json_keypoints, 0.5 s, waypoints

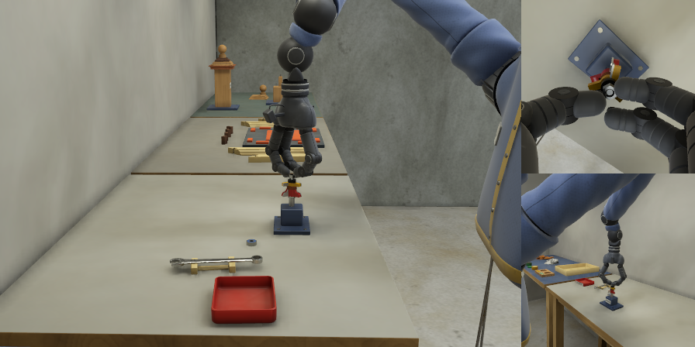R 574 -77 121, 0 -1 -100, 71 -71 0, 2, tips 0 -14 158, 15 15 161, -15 8 158. Base. Camera 447 1229 440, 15 -96 -23, -99 -15 -1
{"arm": {"points": [574.6, -76.3, 240.6, 566.3, -69.2, 120.6, 582.0, -84.8, 120.6], "thumb": [0.0, -13.6, 158.3], "index": [15.2, 14.5, 160.6], "middle": [-15.2, 7.5, 158.1]}, "base": [0.0, 0.0, 0.000]}

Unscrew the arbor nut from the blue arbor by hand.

{"arm": {"points": [577.0, -79.6, 240.7, 567.0, -77.1, 120.8, 586.1, -82.9, 120.7], "thumb": [0.0, -9.6, 155.8], "index": [15.2, 6.7, 156.8], "middle": [-15.2, 7.9, 158.4]}, "base": [0.0, -0.1, 0.000]}
